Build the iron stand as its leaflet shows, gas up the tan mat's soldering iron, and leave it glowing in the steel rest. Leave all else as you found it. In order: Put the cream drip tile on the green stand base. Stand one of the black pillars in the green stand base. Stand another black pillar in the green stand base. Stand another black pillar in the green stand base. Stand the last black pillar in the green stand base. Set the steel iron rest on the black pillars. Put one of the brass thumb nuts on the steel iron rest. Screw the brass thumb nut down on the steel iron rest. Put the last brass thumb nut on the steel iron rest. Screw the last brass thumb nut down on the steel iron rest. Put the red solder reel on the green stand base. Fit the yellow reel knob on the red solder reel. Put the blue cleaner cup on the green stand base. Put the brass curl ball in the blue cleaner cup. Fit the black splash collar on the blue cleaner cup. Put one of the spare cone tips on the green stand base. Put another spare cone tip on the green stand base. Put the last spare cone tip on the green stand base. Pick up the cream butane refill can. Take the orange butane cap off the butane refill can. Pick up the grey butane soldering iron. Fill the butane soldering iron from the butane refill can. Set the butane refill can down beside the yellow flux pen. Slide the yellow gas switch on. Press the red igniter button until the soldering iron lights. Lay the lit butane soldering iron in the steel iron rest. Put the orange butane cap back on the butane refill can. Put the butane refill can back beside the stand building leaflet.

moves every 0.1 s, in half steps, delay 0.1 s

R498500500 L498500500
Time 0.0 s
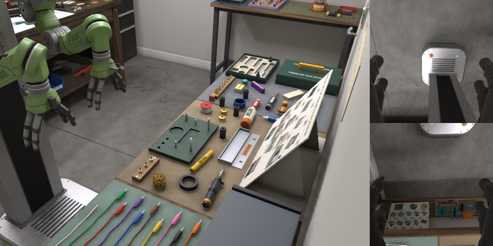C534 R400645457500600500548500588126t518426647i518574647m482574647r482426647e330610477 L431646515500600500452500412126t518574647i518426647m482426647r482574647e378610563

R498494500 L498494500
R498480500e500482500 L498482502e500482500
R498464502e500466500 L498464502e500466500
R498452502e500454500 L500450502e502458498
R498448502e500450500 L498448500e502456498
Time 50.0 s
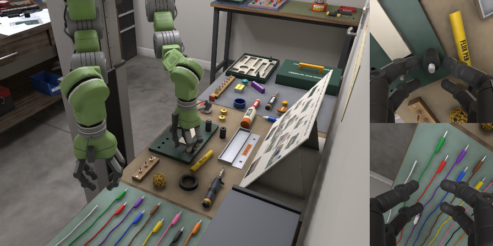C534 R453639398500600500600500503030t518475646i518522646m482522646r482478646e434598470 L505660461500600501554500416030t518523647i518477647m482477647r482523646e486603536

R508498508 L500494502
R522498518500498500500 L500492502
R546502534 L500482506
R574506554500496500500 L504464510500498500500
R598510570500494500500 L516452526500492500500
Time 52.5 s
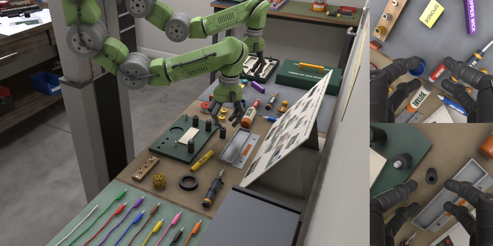C534 R538653486499600500598501522036t518474647i518526647m482526647r482474647e463607487 L568639559499600499599501515030t518523647i518477647m482477647r482523646e496598571

L498500500
hold
hold
hold
R496498498 L496500498
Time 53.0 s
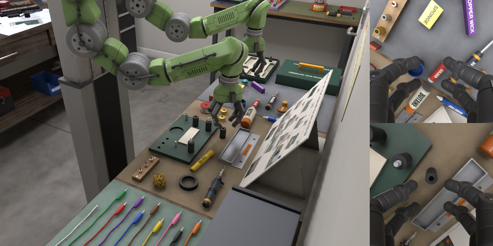C534 R538653486500600500598500522036t518474647i518526647m482526647r482474647e463607487 L569639559500600500599500515030t518523647i518477647m482477647r482523646e496598571

hold
L496498498
hold
R498500498
hold
R498506498
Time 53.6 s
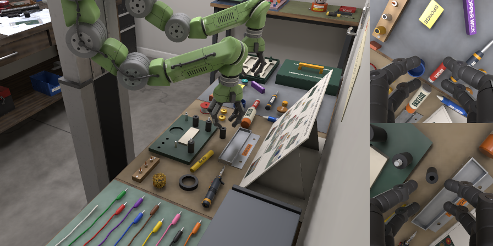C534 R538653485500600500598500522036t518474647i518526647m482526647r482474647e463607487 L568639558500600500599500515030t518523647i518477647m482477647r482523646e496598571

R498514500
R500526498500500498500
R500536498
R500538498
R498534500
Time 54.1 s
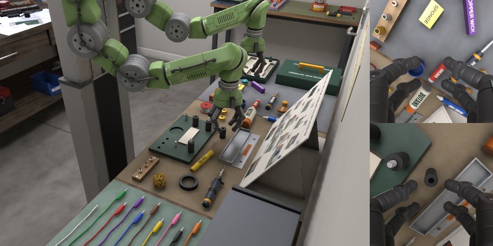C534 R539658485500600500598500522036t518474647i518526647m482526647r482474647e462609487 L568639558500600500599500515030t518523647i518477647m482477647r482523646e496598571

R498524500
R498514500
hold
hold
hold
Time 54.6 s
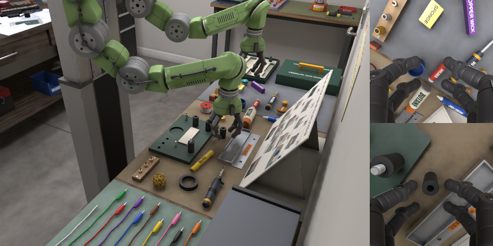C534 R539664485500600500598500522036t518474647i518526647m482526647r482474647e462610487 L568639558500600500599500515030t518523647i518477647m482477647r482523646e496598571

Rt500506500i500495500m500495500r500505500
Rt500510500
Rt500505500i500495500m500495500r500505500
Rt500505500i500495500m500495500r500505500
Ri500495500m500495500r500505500
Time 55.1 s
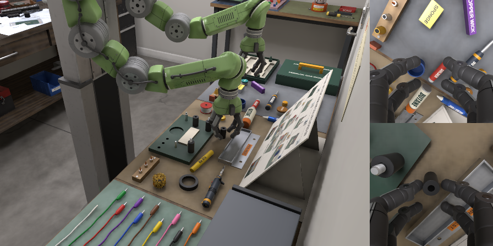C534 R539664485500600500598500522023t518481647i518521647m482521647r482479647e462610487 L568639558500600500599500515030t518523647i518477647m482477647r482523646e496598571

Rt500503499i500497499m500497499r500503499
Rt500508497i500490496m500490496r500510496
Rt500513495i500482493m500483493r500517493
Rt500516493i500478490m500480491r500520491
Rm500486494r500514494
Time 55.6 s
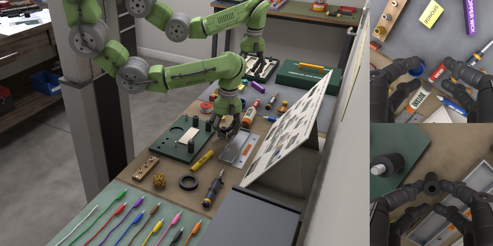C534 R539664485500600500598500522015t518485646i518516646m482506642r482494642e462610487 L568639558500600500599500515030t518523647i518477647m482477647r482523646e496598571

R494494498500498500500t500515494i500480492m500491497r500509497
R488482494500494500500t500513495i500482493m500494498r500506498
R468468484500482500500t500511496i500484495m500495499r500505499
R440456472500464500500t500509497i500487496m500499499r500501499
R412450460500446500500t500506498i500491498m500502501r500498501 L496498498
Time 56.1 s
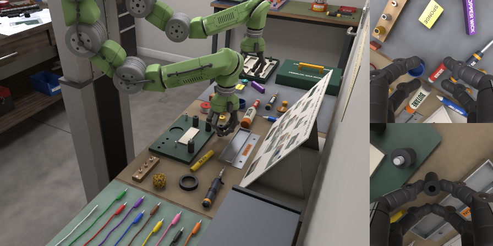C534 R533658482501600500594499535016t518485646i518517646m482506643r482494643e456610486 L569639558499600500599501515030t518523647i518477647m482477647r482523646e496598571

R390452450500432500500t500505498i500493498m500504501r500496501
R382462446500426502500t500504499i500495499m500505502r500495502
R384472446498426502500t500503499i500495499m500505502r500495502
R402486456498436502500i500496499m500504502r500496502
R430502470500454502500t500502499i500497499m500503501r500497501
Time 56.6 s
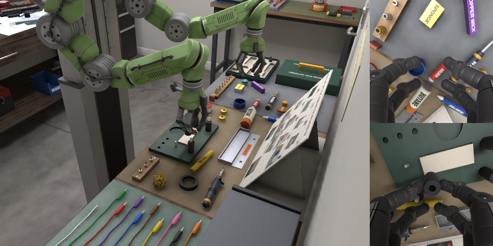C534 R507649470502600500561499580017t518485647i518518647m482512645r482488645e436608487 L568639558500600500599500515030t518523647i518477647m482477647r482523646e496598571

R460510482500474502500m500503501r500497501
R484512492498488502500
R494510498i500497499
Rt500504499i500495498m500499499r500501499
Ri500493498m500497499r500503499
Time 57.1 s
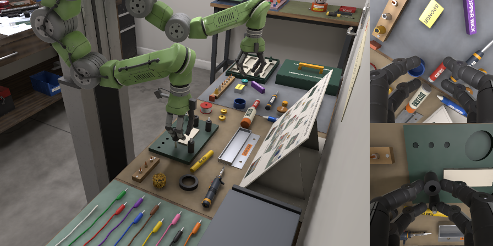C534 R500651467501600500546500589018t518484647i518518647m482515646r482485646e428607489 L568639558500600500599500515030t518523647i518477647m482477647r482523646e496598571

Rt500505499m500496499r500504499
Rt500505498i500492497m500497499r500503499
Ri500494498m500499500r500501500
Rt500503499i500496499m500502501r500498501
R500500500502500500500i500497499m500503501r500497501
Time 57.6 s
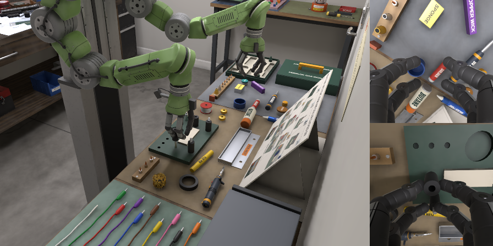C534 R500651467501600500546500589017t518485647i518517647m482512645r482488645e428607489 L568639558500600500599500515030t518523647i518477647m482477647r482523646e496598571

Rt500502499i500497499m500503501r500497501
R498502498502500498500t500502499
R498506498504502498500i500498499m500502500r500498500
R498510500i500497499
R498514500t500504499i500495498m500498499r500502499
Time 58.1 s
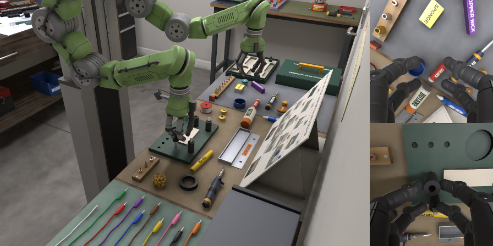C534 R500652466501600502547497588018t518484647i518518647m482515646r482485646e428608489 L568639558500600500599500515030t518523647i518477647m482477647r482523646e496598571

R496524502t500507498i500490497m500494498r500506498
R498530500t500510496i500485495m500489496r500511496
R498528502i500486495
R498520500t500507497i500490496m500498499r500502499
Rt500505498i500493497m500503501r500497501
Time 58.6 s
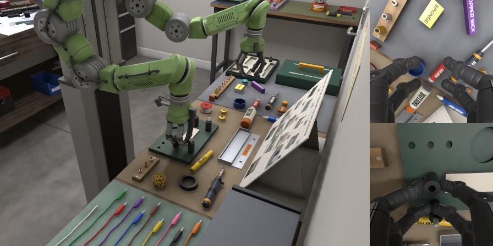C534 R500659467501600503547497588016t518485646i518517646m482507643r482493643e427610489 L568639558500600500599500515030t518523647i518477647m482477647r482523646e496598571

R498502500t500504499i500495498m500505502r500495502
Rt500503499i500496499m500505502r500495502
Rt500502499i500496499m500505502r500495502
Ri500497500m500502501r500498501
Rt500501500i500499500m500499500r500501500
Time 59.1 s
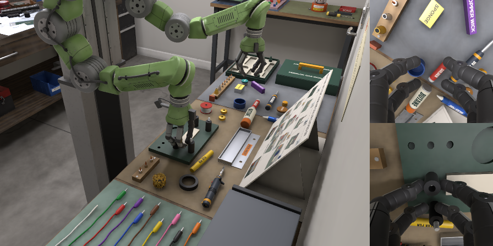C534 R500660467501600502547497588017t518484647i518518646m482513645r482487645e427611489 L568639558500600500599500515030t518523647i518477647m482477647r482523646e496598571

Rt500499500i500500499m500498499r500502499
Ri500501499m500499499r500501499
Rt500498499i500502499m500501499r500499499
Rt500498500i500503500m500503500r500497500
Rt500494500i500506500m500507500r500493500
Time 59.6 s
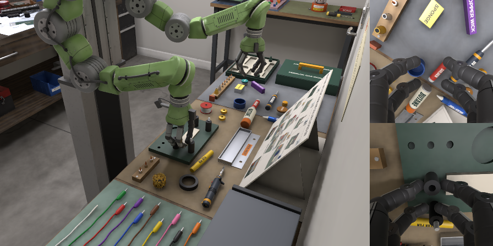C534 R500660467501600502547497588021t518483646i518520646m482512644r482488644e427611489 L568639558500600500599500515030t518523647i518477647m482477647r482523646e496598571

Rt500489501i500511501m500514502r500486502
Rt500485500i500515501m500519502r500481502
Rt500484500i500517501m500520502r500480502
Ri500511500
Ri500504500m500508500r500492500
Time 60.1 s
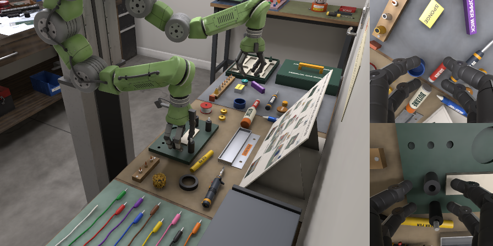C534 R500660467501600502547497588060t518463647i518539647m482535647r482465647e427611489 L568639558500600500599500515030t518523647i518477647m482477647r482523646e496598571

Rm500504500r500496500
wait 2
R498498500
hold
R498494500
R500488500
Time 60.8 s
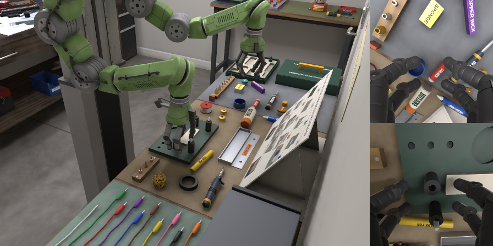C534 R500659466501600502547497588062t518461647i518539647m482539647r482461647e427610489 L568639558500600500599500515030t518523647i518477647m482477647r482523646e496598571

R506470502500506498500
R516456504500516500500
R540454510500540500500
R566460514500564502500
R588480518498586502500
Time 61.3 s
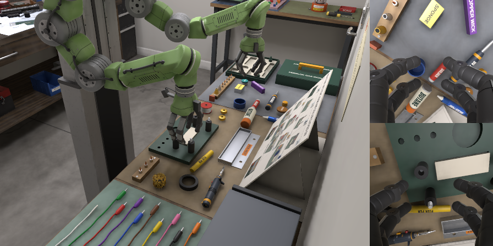C534 R506651468502600502564497577062t518461647i518539647m482539647r482461647e432609487 L568639558500600500599500515030t518523647i518477647m482477647r482523646e496598571

R602502520498598502500e596502486
R608518522500602500500
R606524522500602500500
R602526522500600500500
R594524520500594500500
